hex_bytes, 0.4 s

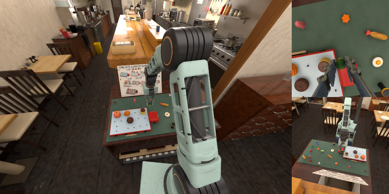R 31 588 511, 1 100 0, 98 -1 22, 25. Base. Camera 707, 0 71 70, 100 0 0

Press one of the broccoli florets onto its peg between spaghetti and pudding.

7C036E81F8148067B9FF9800800800
